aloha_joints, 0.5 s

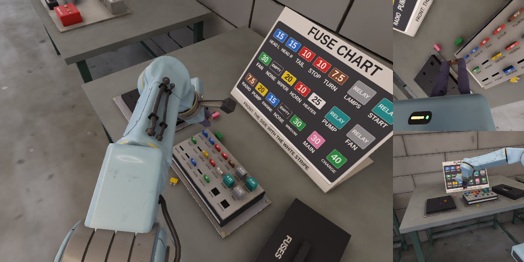R joints -41 27 11 76 -56 74 -101, 518 397 104, 52 -5 -85, -52 -81 -27, 18. Torso joints 313. Base. Camera 253 67 585, 37 51 -78, 82 -57 2
[-0.722, 0.471, 0.198, 1.332, -0.974, 1.286, -1.759, 0.24, 0.313, 0.000, 0.000, 0.000]

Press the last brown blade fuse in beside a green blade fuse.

[-1.023, 0.322, 0.065, 1.849, -1.667, 1.124, -1.392, 0.13, 0.313, 0.000, 0.000, 0.000]
